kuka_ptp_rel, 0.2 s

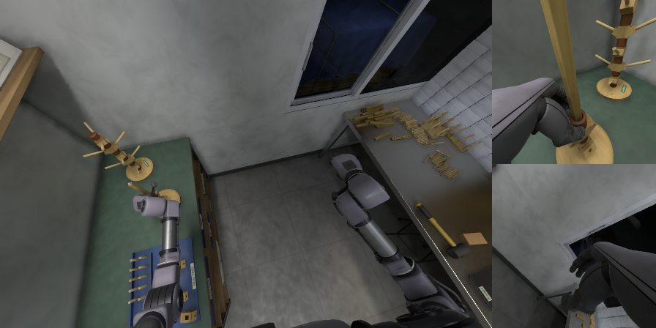R joints -20 40 130 0 -65 20, 418 -435 370, 19 -39 -90, 98 6 18, 43, tips 15 18 124, 23 76 125, 5 76 125, -11 40 66, -27 38 59. L joints 8 5 74 -36 -59 107, 533 405 179, 44 -4 -89, -8 -100 0, 25, tips 15 -25 124, 22 -66 125, 5 -64 125, -12 -43 56, -28 -40 51. Torso joints 742. Base. Camera 221 -13 985, 43 -9 -90, -21 -98 0

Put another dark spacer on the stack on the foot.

L: PTP_REL {A1 0.00, A2 -0.01, A3 -0.10, A4 -0.05, A5 0.09, A6 0.08}
L: GRIP(28.1)
L: SET_thumb({thumb_x -1.2, thumb_y 10.7, thumb_z 2.0})
L: SET_index({index_x 0.6, index_y -7.3, index_z 1.5})
L: SET_middle({middle_x 0.0, middle_y -4.7, middle_z 1.4})
